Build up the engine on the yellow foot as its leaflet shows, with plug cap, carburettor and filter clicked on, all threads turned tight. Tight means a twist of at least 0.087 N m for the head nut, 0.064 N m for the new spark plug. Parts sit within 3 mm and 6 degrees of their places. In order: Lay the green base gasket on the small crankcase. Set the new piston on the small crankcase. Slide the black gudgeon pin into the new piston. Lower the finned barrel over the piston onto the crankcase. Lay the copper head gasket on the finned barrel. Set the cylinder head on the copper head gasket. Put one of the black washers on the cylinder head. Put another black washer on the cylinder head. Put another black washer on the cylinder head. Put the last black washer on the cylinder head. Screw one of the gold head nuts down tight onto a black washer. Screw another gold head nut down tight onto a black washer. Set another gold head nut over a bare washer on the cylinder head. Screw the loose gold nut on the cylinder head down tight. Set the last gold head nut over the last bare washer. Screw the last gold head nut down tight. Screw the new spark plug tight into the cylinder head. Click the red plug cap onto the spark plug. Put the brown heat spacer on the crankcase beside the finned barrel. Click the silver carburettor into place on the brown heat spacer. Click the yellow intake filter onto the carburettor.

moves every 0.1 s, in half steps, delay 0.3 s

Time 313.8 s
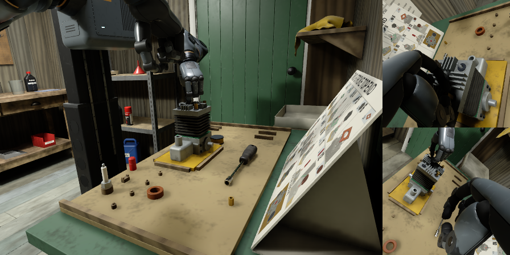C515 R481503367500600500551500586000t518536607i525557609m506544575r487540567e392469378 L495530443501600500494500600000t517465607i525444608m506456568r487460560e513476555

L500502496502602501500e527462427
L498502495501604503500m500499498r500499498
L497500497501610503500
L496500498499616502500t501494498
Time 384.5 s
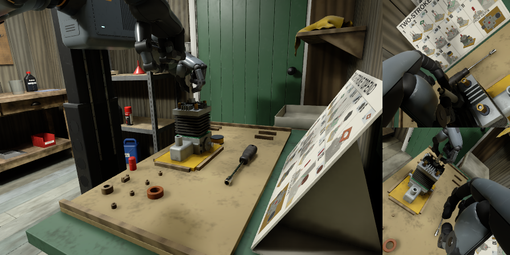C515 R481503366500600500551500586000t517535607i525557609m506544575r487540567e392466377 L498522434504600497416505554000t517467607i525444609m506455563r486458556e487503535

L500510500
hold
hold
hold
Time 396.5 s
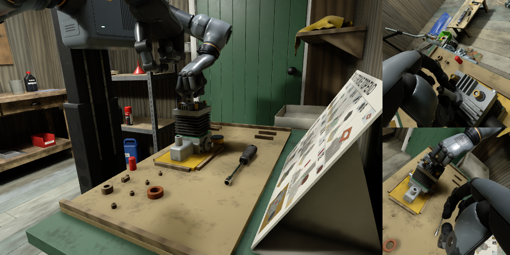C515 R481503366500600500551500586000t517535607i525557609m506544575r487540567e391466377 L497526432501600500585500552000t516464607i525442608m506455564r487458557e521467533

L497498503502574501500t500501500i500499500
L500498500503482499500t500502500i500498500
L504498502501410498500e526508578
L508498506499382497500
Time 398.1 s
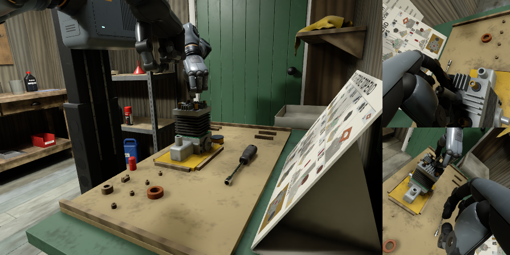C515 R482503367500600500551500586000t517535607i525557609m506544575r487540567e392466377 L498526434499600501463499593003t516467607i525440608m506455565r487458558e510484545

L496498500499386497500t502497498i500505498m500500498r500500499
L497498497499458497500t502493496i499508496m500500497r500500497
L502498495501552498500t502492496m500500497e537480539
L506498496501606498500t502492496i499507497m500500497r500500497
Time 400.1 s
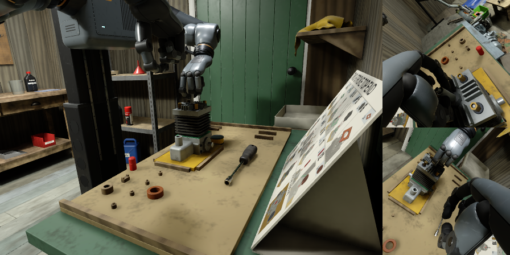C515 R481503367500600500551500586000t517535607i525557609m506544575r487540567e392466377 L497526433501600500555500584000t517465607i525442608m506455564r487458557e521467541

L495498498500618500500t501494498i499505497r500499500
L494498499500620500500t500498499i500502499r500499500
L494498499502598501500t500501500i500499500r500501500
L496498498503512499500t500502500r500501500
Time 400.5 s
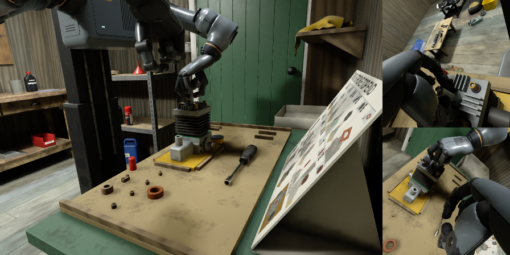C515 R482503367500600500551500586000t517535607i525557609m506544575r487540567e392466377 L497526433500600499598500518000t517465607i525442608m506455564r487458557e522463523

L500498500501426498500i500498500e521508560
L506498505501388498500
L508498506500380500500i500499500
L506500505500382500500
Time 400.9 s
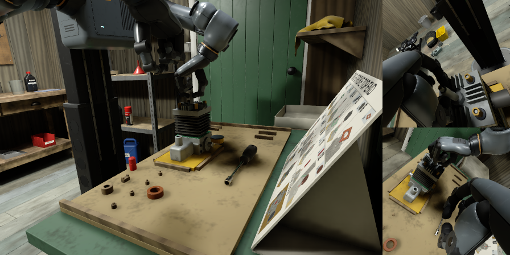C515 R481503366500600500551500586000t517535607i525557609m506544575r487540567e391466377 L496526431500600500598500481002t516466607i525441608m506455564r487458557e518462508

L502502501498384499500m500500502r500500502e500518601
L500502500498390499500e486534588
L499500502497396501500r500500501
L500498504497396501500t500501500m500501504r500501504e461566552
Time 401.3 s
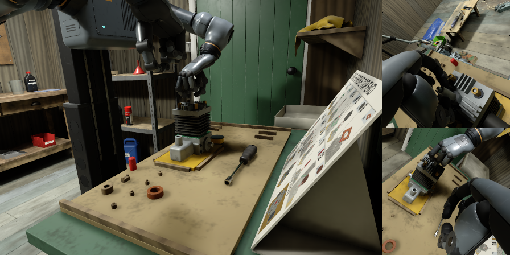C515 R482503367500600500551500586000t517535607i525557609m506544575r487540567e392466377 L498526433501600501578499563003t516467607i525439609m506455564r487458557e522464530

L500498504498390499500m500501504
L498500504496384498500t501501500m500501505r500501504
L497498501497380497500r500500503
L497498501499380497500t501495501i500504501m500500505r500500505
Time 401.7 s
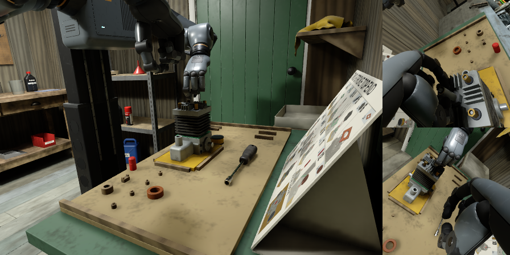C515 R482503367500600500551500586000t517535607i525557609m506544575r487540567e392466377 L498526433500600501512499599003t516467607i525440608m506456568r487459560e518473545

L497500501499378497500
L497500503499378497500t500501500i500505500e425556413
L495500502499378497500t501499499i500501499
L496500500501432498500t502495497i500504497m500500498r500500498
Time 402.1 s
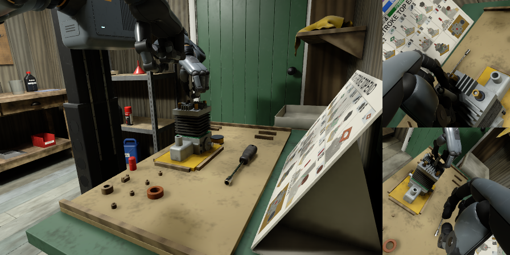C515 R481503367500600500551500586000t517535607i525557609m506544575r487540567e392466377 L498526434499600500424499564000t517466608i525442609m506457574r487459566e499496537

L499498497501526498500t502490495i499507495m500500497r500500497
L503498497499594497500t502492496i500507496m500500497r500500497e568464573
L504498500498616499500t502491496m500500497r500500497
L504498500500620500500i500507496m500500497r500500497
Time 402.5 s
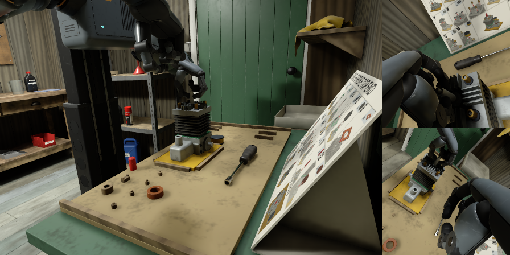C515 R481503366500600500551500586000t517535607i525557609m506544575r487540567e392466377 L497526434499600500402499521000t517466607i525443609m506456573r487459566e489501526

L503498497500620500500m500500497r500500497e573424562
L502498496499618502500m500500497r500500497
L502498496499616502500
L502498496499612502500m500500497r500499497
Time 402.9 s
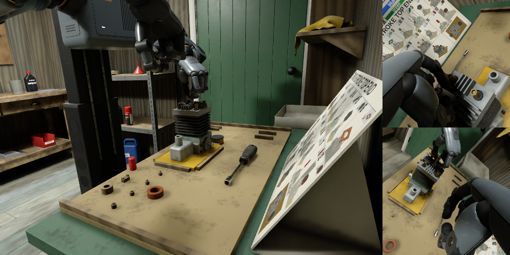C515 R481503367500600500551500586000t517535607i525557609m506544575r487540567e392466377 L497526433501600501462500592000t517466607i525443609m506456569r487459561e507487544

L502498496499604502500
L502498496499600502500
L500498496499602502500m500499498r500499499
L498498495499606502500
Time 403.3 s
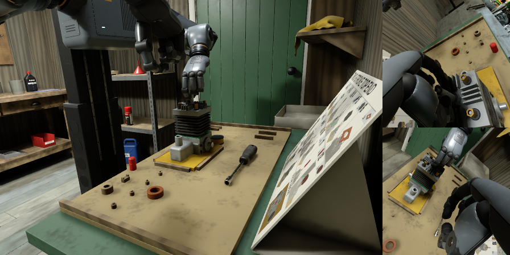C515 R481503367500600500551500586000t517535607i525557609m506544575r487540567e392466377 L497526433501600501534499594000t517465607i525443609m506456566r487459558e518472544

L497498497501612503500
L495498496502616501500t501493497
L495498498500620500500t501497499i500503498
L495498498500614500500t500501500i500499500
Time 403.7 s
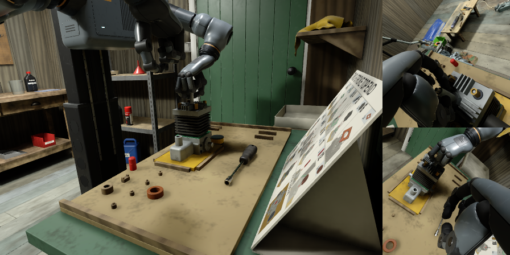C515 R481503367500600500551500586000t517535607i525557609m506544575r487540567e392466377 L497526433501600499590500544000t517465607i525442609m506455564r486458557e523463531

L496496498503542499500t500501500
L499496497503448499500t499502500i500498500e514500542
L504498502501394498500
L506500505500380500500
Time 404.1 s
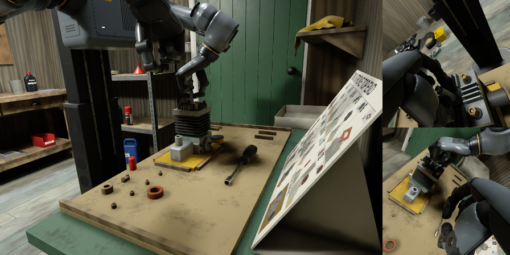C515 R482503366500600500551500586000t517535607i525557609m506544575r487540567e392466377 L496526432500600499594500467001t518466607i525441609m506455564r486457557e518462509

L506500505499382502500t500501500
L502500501497384501500i500499500m500501503r500501502
L500500500498388499500e489532592
L499500502498394499500r500501502
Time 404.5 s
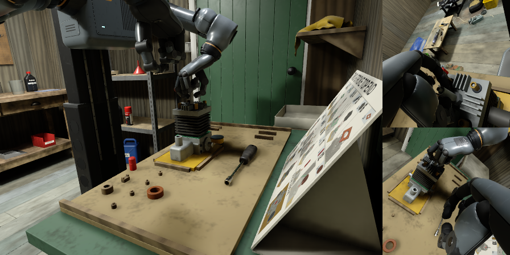C515 R482503367500600500551500586000t517535607i525557609m506544575r487540567e392466377 L497526433501600501592499540003t517468607i525440609m506455564r486457557e522463523

L499500502497394501500m500500504r500501504e461568557
L500500504497390501500m500500506r500501505
L498500504498386499500m500500506r500501505
L497498501499382497500m500500504r500500504
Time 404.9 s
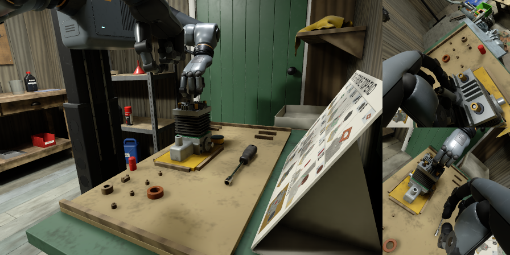C515 R481503366500600500551500586000t517535607i525557609m506544575r487540567e392466377 L498526433501600501535499594004t517468607i525439609m506456567r487459559e520469542

L498498499499380497500t500496500i499504500m500500503r500500503
L497500501499378497500t500495500i499505500
L497502503502378496500t500499500i499505500e423560414
L497500503502378496500i500501500
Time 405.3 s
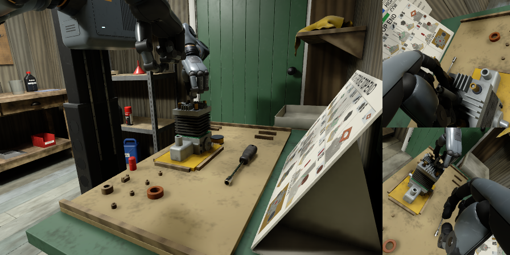C515 R481503367500600500551500586000t517535607i525557609m506544575r487540567e392466377 L498526434499600500443499582003t517468607i525440609m506457574r487460566e504491542

L496500500501416498500t502497498i500503497m500500499r500500499
L498500499501506498500t502492497i499506496m500500497r500500497e506498501
L503500499501582498500t502491496i499508495e560470565
L504498500501614498500m500500497r500500497
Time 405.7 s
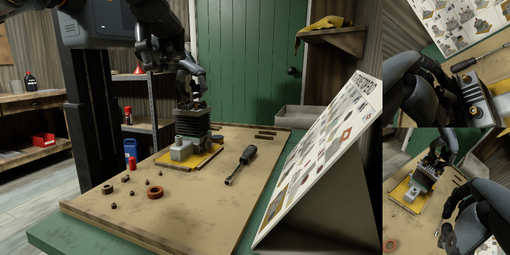C515 R481503367500600500551500586000t517535607i525557609m506544575r487540567e392466377 L497526434499600499402499522001t516467608i525443609m506456575r487460567e491500529

L504500500500620500500i499508496m500500497r500500497
L503500497500620500500m500500497r500500497e573426566
L502500496500620500500m500500497r500500497
L502500496499616502500m500500497r500500497
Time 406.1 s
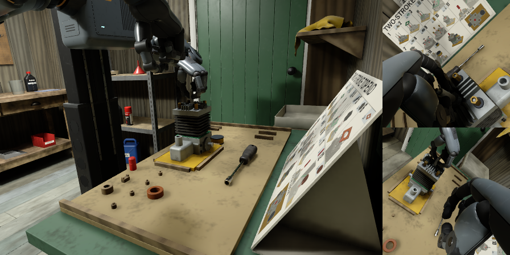C515 R481503367500600500551500586000t517535607i525557609m506544575r487540567e391466377 L497526434500600500430500571000t517466607i525443609m506456571r487460563e499496537

L502498496499600502500
L503498497499556502500m500500497r500499498
L503498497499518502500
L503498499
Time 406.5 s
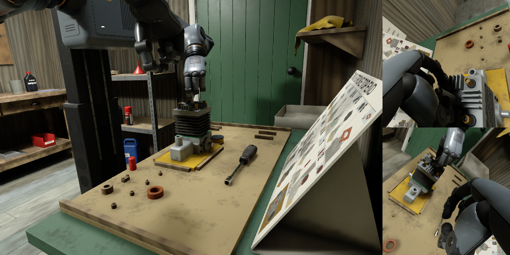C515 R481503367500600500551500586000t517535607i525557609m506544575r487540567e392466377 L497526433501600500516500599000t517466607i525443609m506456567r487460559e517474545

L503498499500500500500t501491496m500499498r500499499
L503498499500512500500
L501500498500550500500t501492497r500499499
L502500496503582499500
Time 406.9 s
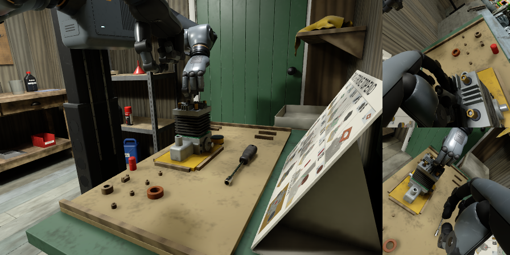C515 R481503367500600500551500586000t517535607i525557609m506544575r487540567e392466377 L497526433500600499524501597000t517466607i525443609m506456565r487459557e518472545

L502500496503600499500e519464430
L500500496500608500500t501491496
L497500497499612502500
L497500497502616501500t501492496
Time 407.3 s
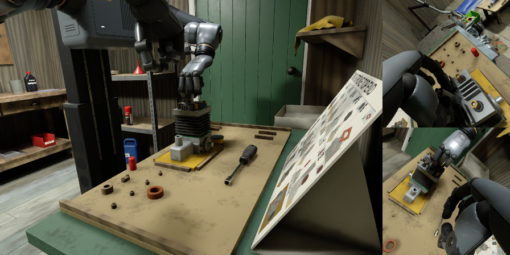C515 R481503367500600500551500586000t517535607i525557609m506544575r487540567e392466377 L497526433501600500569499572000t517466607i525443609m506455563r486457556e522465536

L496500498502620501500t501496499i500504498
L495500498500620500500t500501500i500501500
L496498498500560500500i500499500
L499498497503464499500t500502500i500498500e511498525
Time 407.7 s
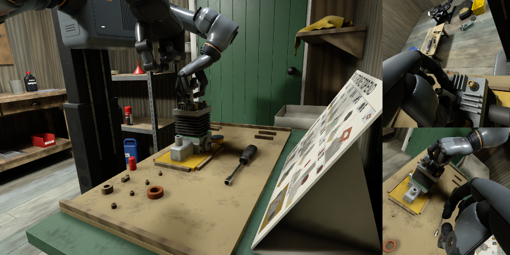C515 R482503367500600500551500586000t517535607i525557609m506544575r487540567e392466377 L496526433500600499600500496000t517466607i525443609m506455563r486457556e520463515

L504500502503402499500t500502500i500498500
L506498505500384500500
L506498505500382500500i500498500m500501502r500501502
L504500502499384502500t500499500m500501504r500501504
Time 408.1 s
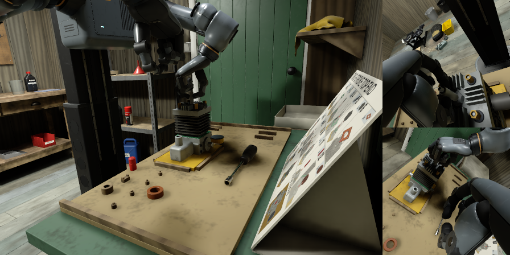C515 R481503366500600500551500586000t517535607i525557609m506544575r487540567e391466377 L496526432501600500600499492003t517468608i525441609m506455563r486457556e519462511

L500502500497388501500t500499500e491528592
L500500500498392499500i500500499e477546580
L499498502498394499500m500500502r500501501
L498498504498392499500m500500504r500501503
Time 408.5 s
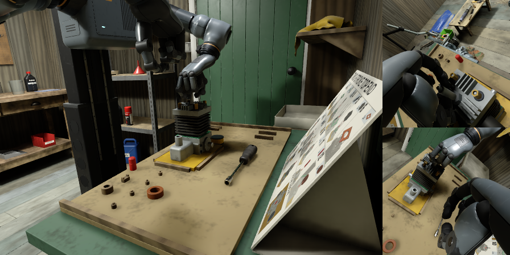C515 R482503367500600500551500586000t517535607i525557609m506544575r487540567e392466377 L498526433501600501571499571004t517468608i525439609m506456566r487458559e522464533

L498500504498386499500m500500506r500501505
L497500501498382499500m500500505
L497500501499380497500t500497500i500503500m500500504r500500504
L499500502499378497500t500496500i500504500r500500502
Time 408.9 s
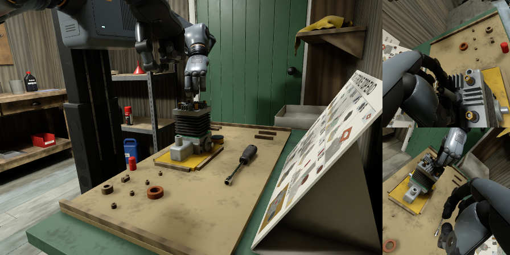C515 R482503367500600500551500586000t517535607i525557609m506544575r487540567e392466377 L498526434499600501488499599004t517468608i525439609m506457571r487460563e513480546

L497502503499378497500t500499500i500504500
L495502502502378496500t500501500i499505500
L496500500503402497500t501499499i500501499
L496500498501488498500t502494498i500503498m500500498r500500498e496502485
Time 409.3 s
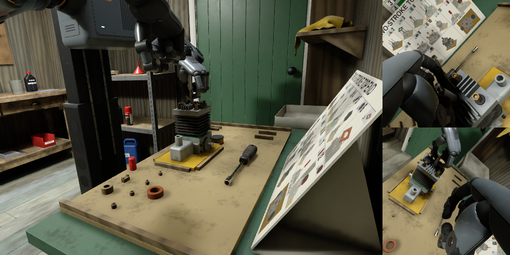C515 R481503367500600500551500586000t517535607i525557609m506544575r487540567e392466377 L498526434499600499422499563001t517466608i525442609m506457575r487460567e501494539

L501500498501572498500t502490496i500506496m500500497r500500497
L505500502501612498500i500507496m500500497r500500497
L504500500500620500500t501490496i499508496m500500497r500500497e576440583
L505500498500620500500t501491496m500500497r500500497
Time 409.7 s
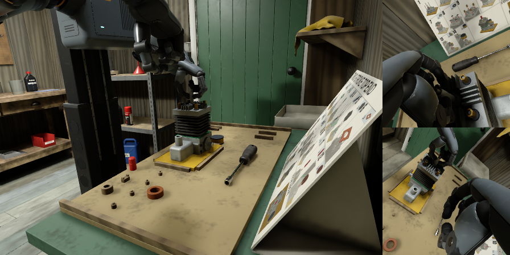C515 R481503366500600500551500586000t517535607i525557609m506544575r487540567e392466377 L497526433500600499405500531000t517466608i525443608m506456574r487460566e490501527

L503500497500620500500m500500497r500500497
L503500497500616500500m500500497r500500497
L503500497499614502500
L503500497499608502500m500500497r500499497
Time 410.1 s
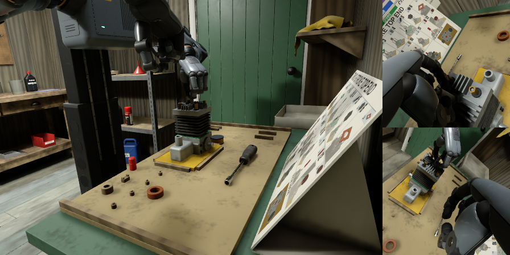C515 R481503367500600500551500586000t517535607i525557609m506544575r487540567e391466377 L497526433501600500474500597000t517466607i525443609m506456569r487460561e509485545

L504500495500602500500
L502500495502602501500m500500497
L501500494502606501500m500499498r500499499
L500500496499610502500
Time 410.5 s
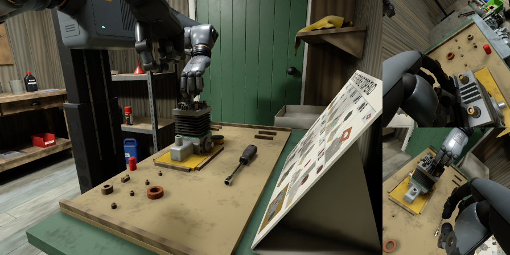C515 R481503367500600500551500586000t517535607i525557609m506544575r487540567e392466377 L497526433501600500543500590000t517465607i525443609m506456566r487459558e519470544

L498500495499616502500
L495500496502620501500t500495498i499505497
L495500496503622499500t500499500i500501500
L495498496500576500500t500501500i500499500
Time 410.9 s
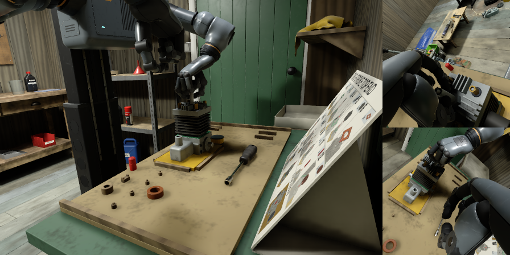C515 R481503367500600500551500586000t517535607i525557609m506544575r487540567e392466377 L497526433500600499594500533000t517465607i525443609m506455564r487458557e522463528

L498498495500486500500t500502500i500499500
L503498499503414499500t500497498i500503498m500501511r500502510e522510572
L506500505503386499500t501493497i500507497m500501508r500502507
L506500505500384500500t501490496i499509495m500500502r500500502
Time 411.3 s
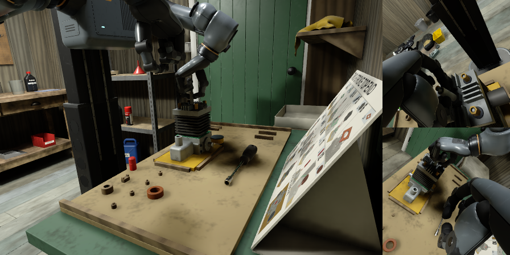C515 R481503366500600500551500586000t517535607i525557609m506544575r487540567e392466377 L496526432500600499596500471001t517467608i525442609m506455564r487458557e517462508

L503500503497388501500m500500497r500500497
L501500503497418501500i499509495m500500497r500500497e506498573
L497500501499500502500t503492497m500500497r500500497
L496502500500576500500m500500497
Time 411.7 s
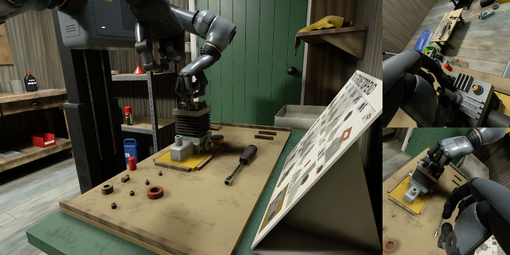C515 R482503367500600500551500586000t517535607i525557609m506544575r487540567e391466377 L497526432501600501587499549000t516464607i525442609m506456570r487459562e522464526

L494502499500610500500m500500497r500499498
L493502501500616500500t502494498i499507497
L494500504500618500500t500498499i500502499m500500501r500500501
L496500505502596501500t499500500i500499500m500500502
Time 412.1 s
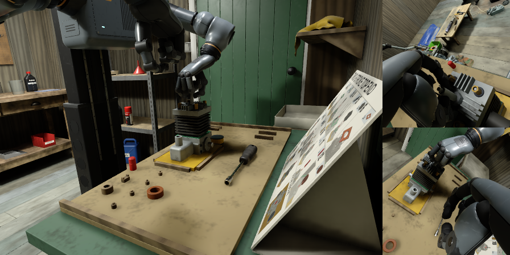C515 R481503367500600500551500586000t517535607i525557609m506544575r487540567e392466377 L497526432501600500593499537000t516464607i525442609m506456566r487459559e522463528

L499500502502512501500t500501500i500498500e497494488
L502500501501426498500t500502500i500498500
L507498503501386498500i500498500
L506498505500380500500t500502500e523508614
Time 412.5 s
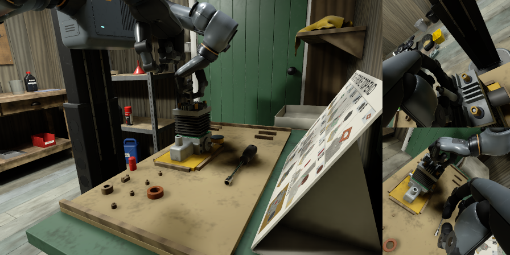C515 R481503366500600500551500586000t517535607i525557609m506544575r487540567e391466377 L496526432500600500595500467000t515465607i525442609m506456567r487459559e517462507

L504498502497386501500t501501500i500499500e516500604
L503498499497390501500m500500501r500500501
L501498498498396499500
L500498500497400501500e487526567
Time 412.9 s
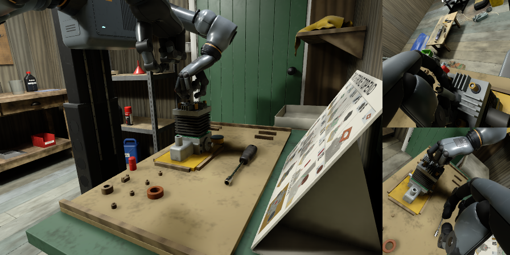C515 R482503367500600500551500586000t517535607i525557609m506544575r487540567e392466377 L497526433501600501590499544002t515467607i525439609m506456567r487459559e522463524

R500500500 L497498503496402500500m500500501
R501498503 L498498504496396500500m500500504r500501503
L499496502496390498500t501497500i499503500m500500507r500501506
L497498501496384498500t501495500i499505500
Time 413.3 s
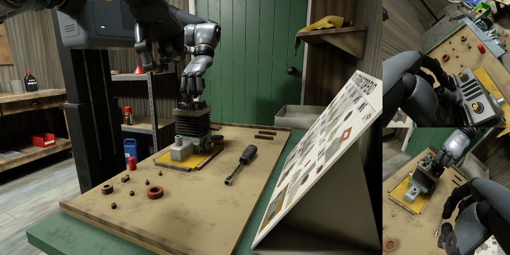C515 R481503366500600500551500586000t517535607i525557609m506544575r487540567e392466377 L498526433500600502535498594003t516467607i525439609m506456568r487459560e522465541

L496498500496380498500i499505500
L497498501498378499500t501501500i500501499
L497498501499390497500t502497498i500503497m500500499r500500499
L497498501499434497500t503493496i500506495m500500497r500500497
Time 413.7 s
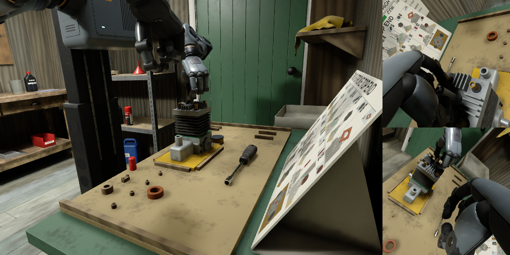C515 R481503367500600500551500586000t517535607i525557609m506544575r487540567e392466377 L498526434500600501456499590000t516465608i525442610m506457575r487460566e511482545

L498498499499474497500t502491496i499508496
Lm500500497r500500497
Li499507497m500500497r500500497
Lt502495498i500504498m500500497r500500497
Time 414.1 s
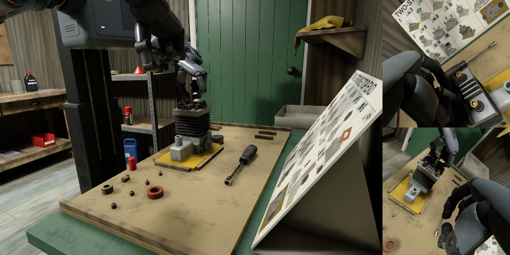C515 R481503366500600500551500586000t517535607i525557609m506544575r487540567e392466377 L498526434500600500412500547000t516465607i525443608m506456573r487460564e499496533

L498498499t502496499i500503499m500500497r500500497
L499498497m500500497r500499497
L499498497t502496498m500500497
Lm500500497
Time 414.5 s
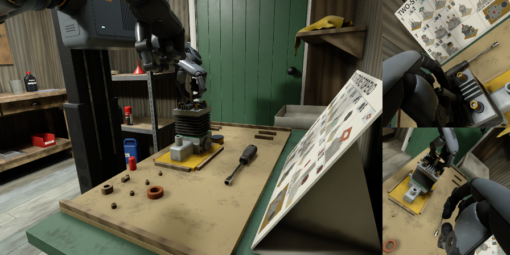C515 R481503367500600500551500586000t517535607i525557609m506544575r487540567e392466377 L498526434500600500411500546000t516465607i525443609m506456569r487460560e498496532

Lt502494497i500504498r500499499
Li499505497m500499498
Lt503492496i500506496r500499499
L499498497500514500500t503488494i499510494
L501500498500532500500t504483491i499514491e526480525
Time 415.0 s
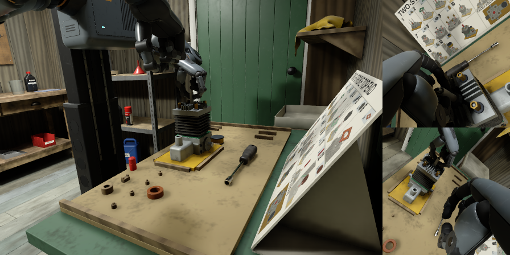C515 R482503367500600500551500586000t517535607i525557609m506544575r487540567e392466377 L498526434500600500411500546000t516465607i525443609m506456565r487458558e498496532

L502500496499546502500
L502500496499550502500i499514492
L502500496500548500500t505482491i499515491
L502500496500548500500t505482490r500499499
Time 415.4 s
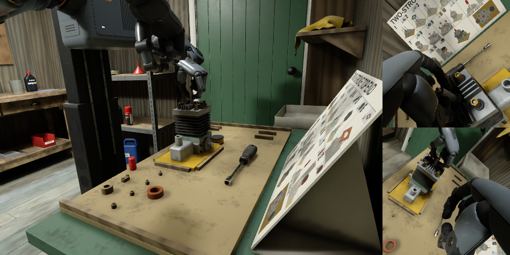C515 R481503367500600500551500586000t517535607i525557609m506544575r487540567e392466377 L498526434500600500419501559000t515465607i525443609m506455564r487458557e500494535

L500500496500548500500
L500500496500550500500m500500499
L500500496500550500500e532460517
L499500497500548500500
